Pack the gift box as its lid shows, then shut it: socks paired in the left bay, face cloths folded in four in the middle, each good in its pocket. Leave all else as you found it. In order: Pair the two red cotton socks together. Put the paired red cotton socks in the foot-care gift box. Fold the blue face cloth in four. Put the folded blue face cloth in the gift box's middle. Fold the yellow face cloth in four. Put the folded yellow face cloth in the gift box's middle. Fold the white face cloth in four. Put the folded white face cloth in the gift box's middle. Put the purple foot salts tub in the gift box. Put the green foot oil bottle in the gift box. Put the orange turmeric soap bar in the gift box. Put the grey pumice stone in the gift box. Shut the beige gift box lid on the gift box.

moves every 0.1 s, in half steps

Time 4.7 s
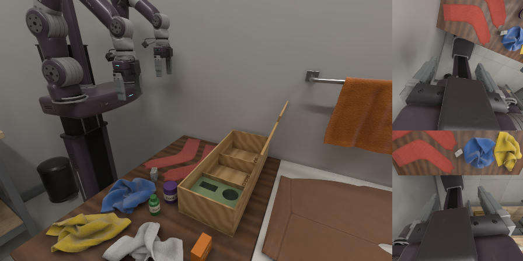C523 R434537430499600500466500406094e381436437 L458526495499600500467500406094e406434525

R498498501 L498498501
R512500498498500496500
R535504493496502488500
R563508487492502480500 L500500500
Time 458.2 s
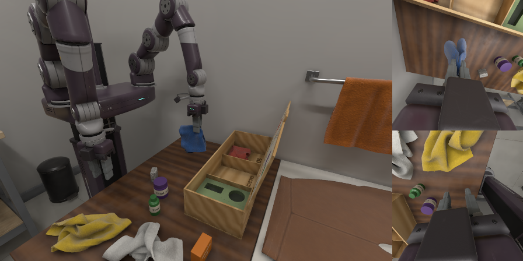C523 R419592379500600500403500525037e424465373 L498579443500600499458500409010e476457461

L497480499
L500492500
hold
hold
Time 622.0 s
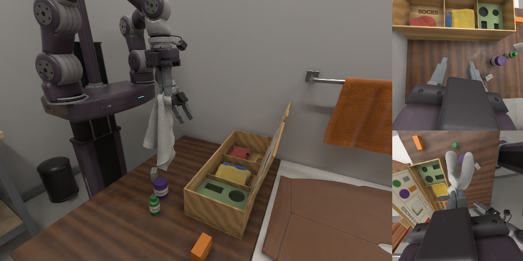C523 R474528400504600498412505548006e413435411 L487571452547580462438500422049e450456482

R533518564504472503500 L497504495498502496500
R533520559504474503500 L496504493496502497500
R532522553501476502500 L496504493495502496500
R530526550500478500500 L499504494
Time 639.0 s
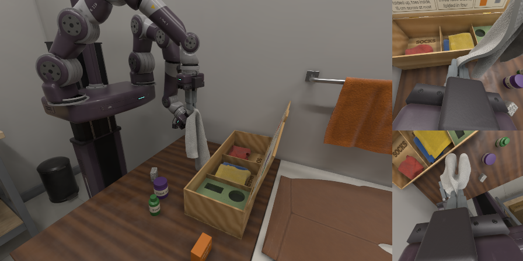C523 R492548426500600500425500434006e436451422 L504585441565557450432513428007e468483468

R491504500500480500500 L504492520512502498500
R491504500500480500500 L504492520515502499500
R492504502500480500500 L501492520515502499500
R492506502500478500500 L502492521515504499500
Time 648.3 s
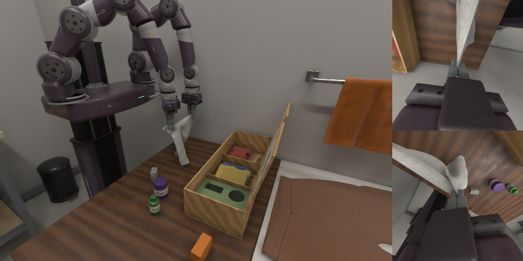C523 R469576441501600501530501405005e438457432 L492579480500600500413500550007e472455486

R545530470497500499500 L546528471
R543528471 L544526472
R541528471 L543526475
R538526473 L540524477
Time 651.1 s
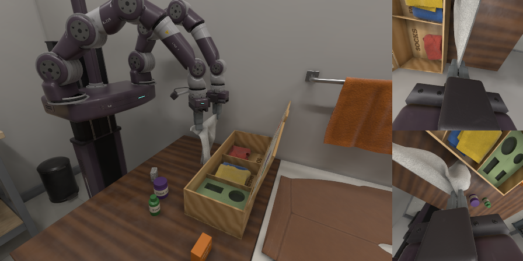C523 R499568424502600500530500405005e447463421 L522572464501600500413501550007e480459479

R497456499 L498454501
R497474499 L498472501
hold
hold
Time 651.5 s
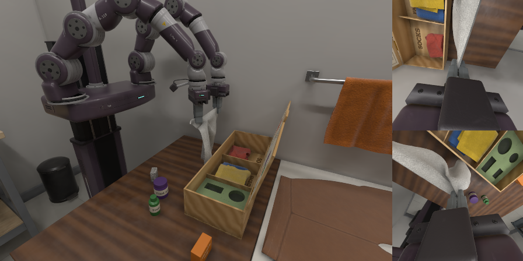C523 R499561424501600500530500405005e444460421 L522565464500600500413500550007e478456480

hold
R497498499499500498500
hold
hold
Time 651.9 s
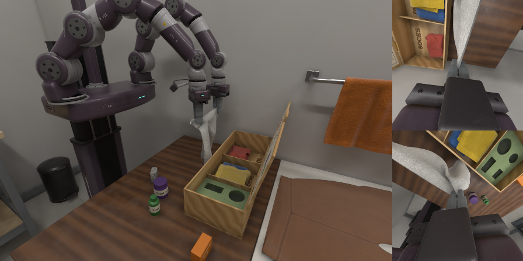C523 R499561424502600500530499405005e444460421 L522565463500600500413500550007e478455480

hold
hold
hold
hold
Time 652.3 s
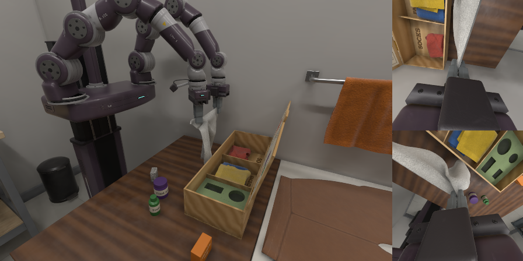C523 R499561424502600500530499405005e444460421 L522565464500600500413500550007e478455480

hold
hold
hold
hold
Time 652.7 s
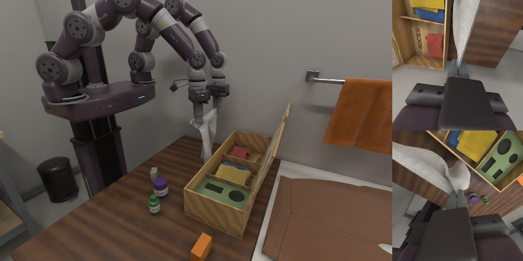C523 R499561424502600500530499405005e444460421 L522565464500600500413500550007e478455480

hold
hold
hold
R487506505 L487506505
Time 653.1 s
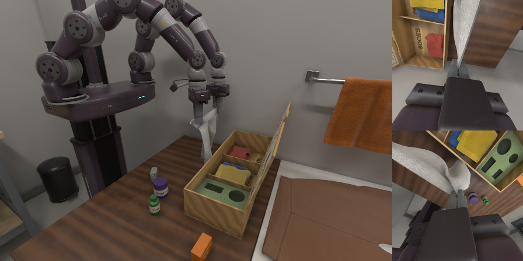C523 R499561424502600500530499405005e444460421 L522565464500600500413500550007e478455480

R478516509 L476514510
R471520513 L470518516
R469522514 L470520516
R467524515 L468522517501500502500
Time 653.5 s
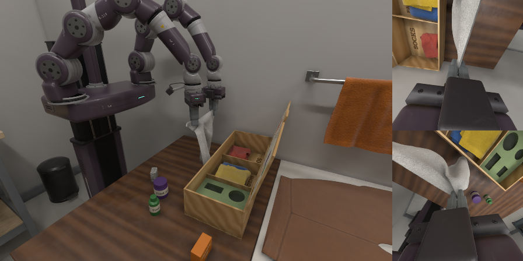C523 R494565427502600500530499405005e444459423 L517569466501600500413501550007e477456481

R467526515 L465524516
R465530519 L465526519
R463530520 L463528520
R461532520501500502500 L461528520501500502500
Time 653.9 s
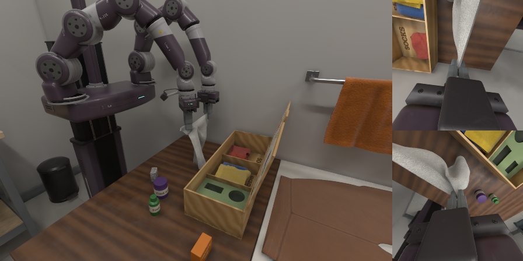C523 R487572431502600500530499405005e443460425 L510575470500600500413500550007e477457482

R461532520499500503500 L459530521
R460536519500500504500 L459532521501500502500
R459538521 L460532523501500502500
R458538520499500503500 L458532524
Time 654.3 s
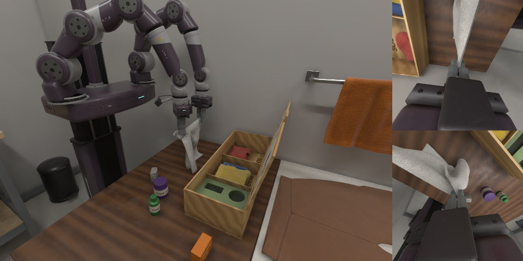C523 R480579435500600500530500405005e444463429 L502582475498600501413498550007e478459482

R459538521499500503500 L457534522501500502500
R458538520500500504500 L459536521
R458540520499500503500 L461536520501500502500
R461540520 L461536520501500502500
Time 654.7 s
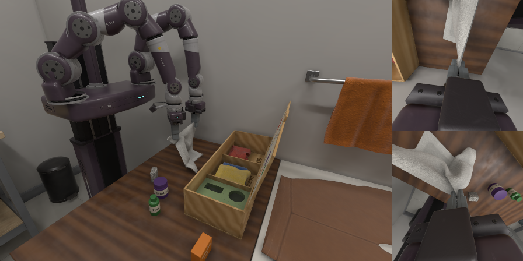C523 R472588440498600499529500404005e445467433 L494590479497600501413497550007e480464483

R463540520498500501500 L461536520
R463540520 L464536521e505532509
R464540517e513528525 L466536520e501532511
R464538517501500502500 L466534518501500502500
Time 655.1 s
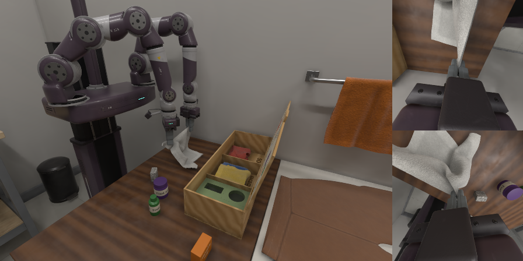C523 R466596444497600498529499404005e447473439 L488597483496600501413496550007e481471485

R466536518 L468534517
R467542515498502501500 L468538517
R469538514 L470534516
R469536514 L472532515500500500500
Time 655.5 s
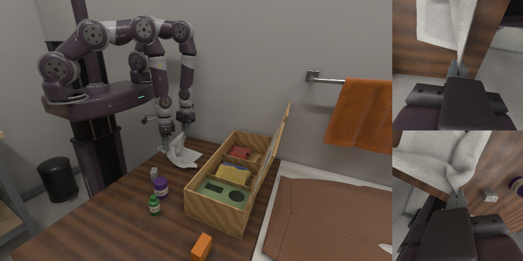C523 R459605448496600498528499404005e448479444 L480606487495600501413495550007e483478486

R471536513 L472530515
R473534512 L473530514
R476530510 L477526512
R485518506 L486516507
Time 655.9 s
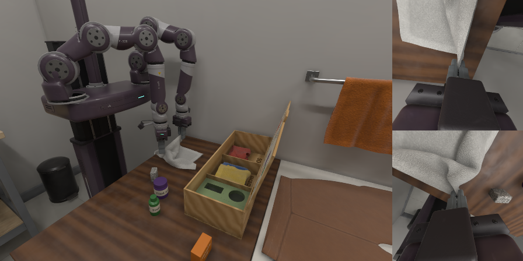C523 R453612451496600498528499404005e448486448 L475612490495600501413495550007e485485488

hold
hold
hold
R490506503499502503500 L488502507501500502500
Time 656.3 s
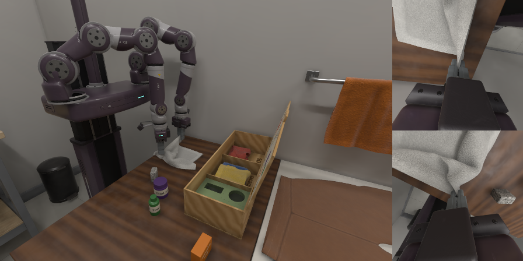C523 R453613451497600498528499404005e448487449 L475613490495600501413495550007e485486488

R485512506 L474508516
R482518509499500503500 L467514519499500503500
R482520509 L467516519
R482522509 L470520516501500502500
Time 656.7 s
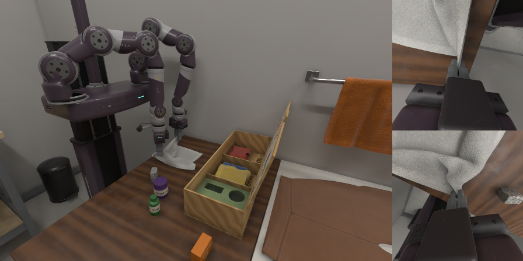C523 R450617453495600497528499404005e448490452 L469616494493600501414494550007e486490491

R482522509e488524511 L473522514502500504500e527534513
R486522507 L479522511
R489520506 L482522509499500503500
R493510504 L491514505
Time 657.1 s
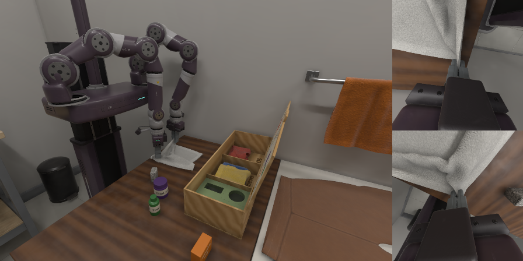C523 R447621455495600497528499404005e446495454 L465621496491600501414492550007e489497494

hold
hold
hold
R499500498
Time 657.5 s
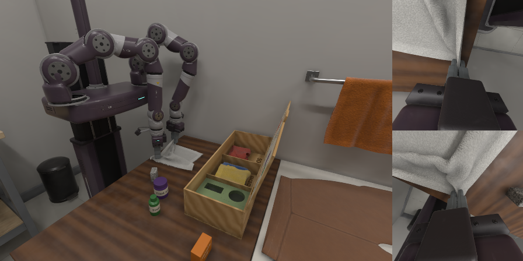C523 R447622455495600497528499404005e446495454 L464622496491600500414492550007e489498494

R500504500 L498502501
R500508500 L498504501
R499508498 L498506501
R499508498 L499506498
